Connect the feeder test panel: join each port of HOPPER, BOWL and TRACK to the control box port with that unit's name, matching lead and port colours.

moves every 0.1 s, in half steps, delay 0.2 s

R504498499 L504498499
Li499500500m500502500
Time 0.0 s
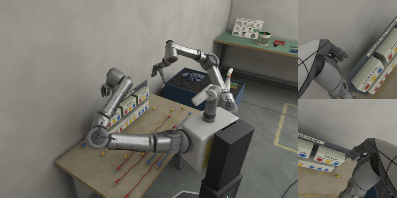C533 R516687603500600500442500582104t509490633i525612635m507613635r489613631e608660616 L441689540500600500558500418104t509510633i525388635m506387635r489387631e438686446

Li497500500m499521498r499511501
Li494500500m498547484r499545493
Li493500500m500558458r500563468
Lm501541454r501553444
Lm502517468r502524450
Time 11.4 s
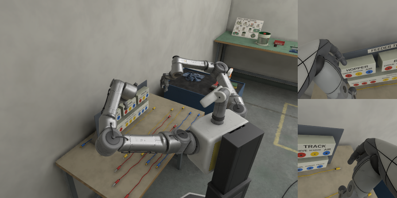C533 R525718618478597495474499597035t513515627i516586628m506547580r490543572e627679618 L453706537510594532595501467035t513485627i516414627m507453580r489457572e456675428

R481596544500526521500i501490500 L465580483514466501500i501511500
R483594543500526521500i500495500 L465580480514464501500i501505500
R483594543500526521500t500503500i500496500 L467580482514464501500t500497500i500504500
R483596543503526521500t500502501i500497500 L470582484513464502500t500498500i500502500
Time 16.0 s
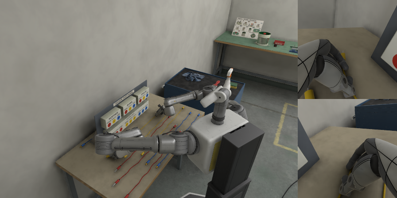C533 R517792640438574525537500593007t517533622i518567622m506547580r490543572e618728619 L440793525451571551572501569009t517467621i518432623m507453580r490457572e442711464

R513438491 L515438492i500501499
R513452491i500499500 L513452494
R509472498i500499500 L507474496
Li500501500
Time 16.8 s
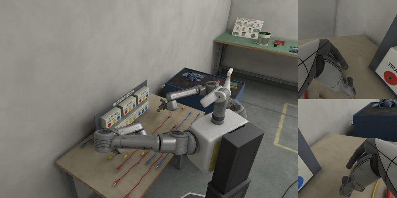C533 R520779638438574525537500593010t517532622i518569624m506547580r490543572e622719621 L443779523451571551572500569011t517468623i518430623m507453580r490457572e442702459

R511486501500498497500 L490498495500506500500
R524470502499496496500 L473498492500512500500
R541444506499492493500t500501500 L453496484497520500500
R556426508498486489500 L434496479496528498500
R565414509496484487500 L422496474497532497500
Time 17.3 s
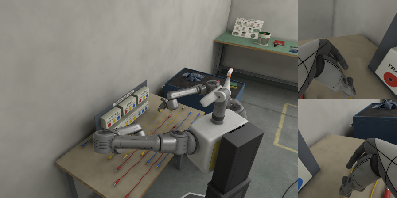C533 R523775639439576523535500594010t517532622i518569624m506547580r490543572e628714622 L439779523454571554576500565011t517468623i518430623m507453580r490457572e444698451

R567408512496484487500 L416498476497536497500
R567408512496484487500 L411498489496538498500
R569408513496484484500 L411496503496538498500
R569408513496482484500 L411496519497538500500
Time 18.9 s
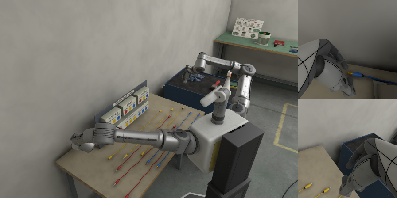C533 R569714646464593500497499600009t517532622i518569624m506547580r490543572e675678610 L384781533509578562599500485010t517468623i518430623m507453580r490457572e446683452

R549436506501488489500 L483502511499512501500
R565414509501484486500 L487504506499508501500
R570408509502484485500 L494498503499504501500
R568412509502484487500
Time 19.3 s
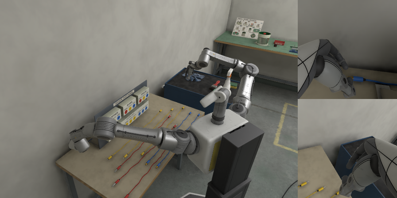C533 R576705647469595498491499600009t517532622i518569624m506547580r490543572e679676607 L379782535514578561597500478010t517468623i518430623m507453580r490457572e446683462

R563414507502484487500
R555428507502488487500e503478489
R538448506500492492500e499482493
R522470504500494494500
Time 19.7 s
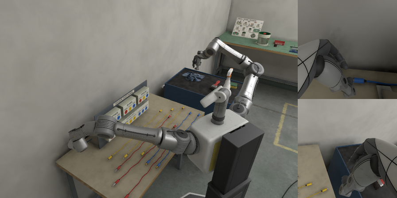C533 R592684649480598496478499598009t517532622i518569624m506547580r490543572e684671601 L378782535515579560597500476010t517468623i518430623m507453580r490457572e446683465

R511488501
hold
hold
hold
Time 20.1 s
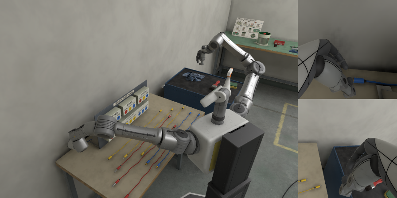C533 R596678650483599496474500597009t517532622i518569624m506547580r490543572e684669601 L378782535515579560597500476010t517468623i518430623m507453580r490457572e446683465

hold
hold
R503500497
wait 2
R501498499 L503504506
L506512516
L510522526
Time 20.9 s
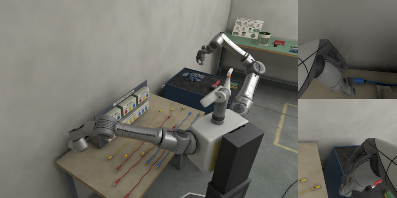C533 R596679649483599496475500597009t517532622i518569624m506547580r490543572e684669601 L378782536515579560597500476010t517468623i518430623m507453580r490457572e446683464

L513526535
L511528530
L509526522
L505524512
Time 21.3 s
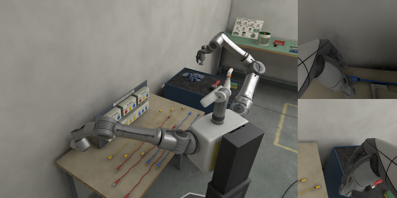C533 R596679649483599496475500597009t517532622i518569624m506547580r490543572e684669601 L380788542515579560597500476010t517468623i518430623m507453580r490457572e445687468

L503520503
L501514499
L503508497
L501504499
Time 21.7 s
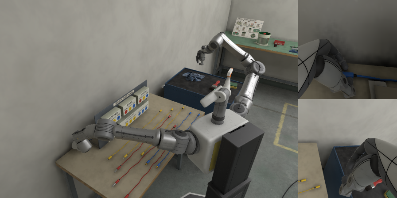C533 R596678649483599496475500597009t517532622i518569624m506547580r490543572e684669601 L380793544515579560597500476010t517468623i518430623m507453580r490457572e444692469

L501504499
hold
hold
Lt500499500i500501500
Lt501496500i501505500
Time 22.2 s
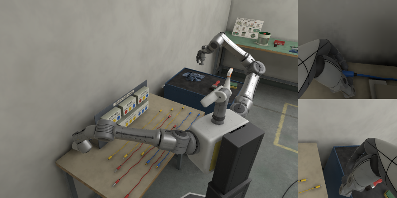C533 R596679649483599496475500597009t517532622i518569624m506547580r490543572e684669601 L381793544515579560597500476010t517468622i518430623m507453580r490457572e443694469

hold
Li500505500
Lt500496500i500505500
Li500505500
Lt500501500i500501500
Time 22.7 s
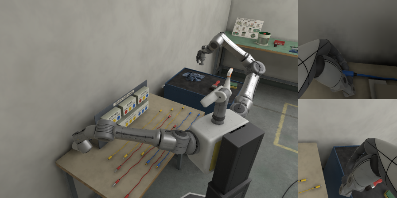C533 R596679649483599496475500597009t517532622i518569624m506547580r490543572e684669601 L381793544515579560597500476006t517466622i519435624m507453580r490457572e443694469

Lt500498500i500502499m500500499r499499499
Lt500496499i501504498m500500496r500500497
Lt500496499r500500497
Lt500496499m500500496r500500497
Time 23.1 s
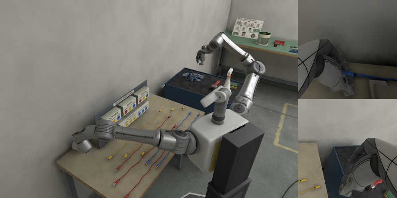C533 R596679649483599496475500597009t517532622i518569624m506547580r490543572e684669601 L380793544515579560597500476004t517465622i519437624m507453580r490457571e443694469

Lt500496499m500500497r500500497
Lm500500497r500500497
Lt500495499i500505498m500500497r500500497
L501500499t500491498i501509496m500500497r500499497
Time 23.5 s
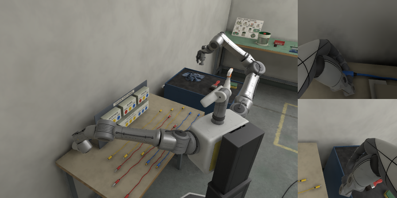C533 R596678649483599496475500597009t517532622i518569624m506547580r490543572e684669601 L381793544515579560597500476003t517464621i519437623m507453574r489457567e443694469

L501498499t501488497i502511495m500500497r500499497
L500490497t501488497m500499497
L499478496t501488496i502511495r500499498
L498458491t500492497i501507497m500499498
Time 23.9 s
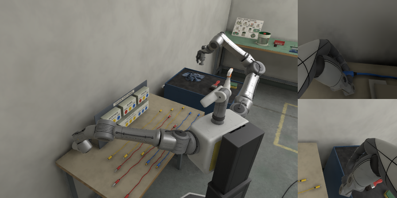C533 R596679649483599496475500597009t517532622i518569624m506547580r490543572e684669601 L381793544515579560597500476001t517463622i519438623m507453571r489456563e443693469

L495442483t501495498i501504498m500499498r500499498
L489428470r500499499
L483426464t500494498i501505498
L488450475t501493498i501507497
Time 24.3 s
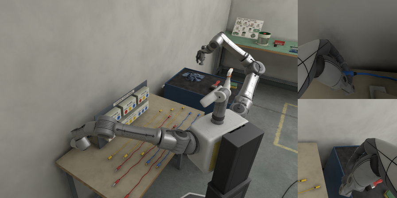C533 R596678649483599496475500597009t517532622i518569624m506547580r490543572e684669601 L379784542515579560597500476002t517463622i519438623m507452568r489455561e445687468

L496480490t500492497i501508496
Lt500493498i501507497r499499499
Lt501495498i501505498
hold
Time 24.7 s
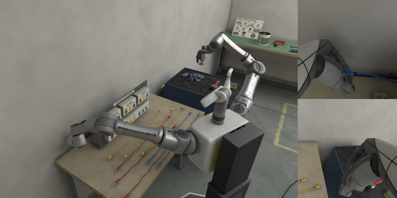C533 R596678649483599496475500597009t517532622i518569624m506547580r490543572e684669601 L377776537515579560597500476002t517463622i519438623m507451567r489454560e447680465

hold
hold
R503496497 L501498499
R503492497e496492501 L501500499e497504503
